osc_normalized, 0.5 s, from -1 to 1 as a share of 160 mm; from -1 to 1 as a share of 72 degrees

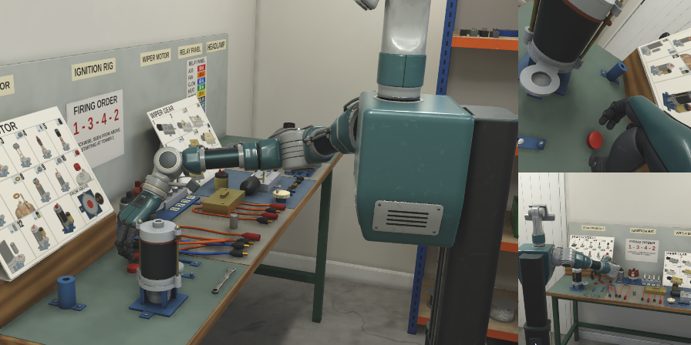R 591 -294 52, 4 -3 -100, 51 86 0, 47, tips 15 16 124, 24 77 125, 6 78 125, -10 40 66, -22 39 59. Base. Camera 158 1017 656, 11 -95 -28, -99 -13 4

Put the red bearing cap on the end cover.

[0.083, 0.022, -0.213, 0.002, 0.002, 0.000, 0.03, 0.000, 0.000, 0.000, 0.000, 0.000, 0.000, 0.000, 0.000, 0.000, 0.000, 0.000, 0.000, 0.000, 0.000, 0.000, 0.000, 0.000, 0.000]
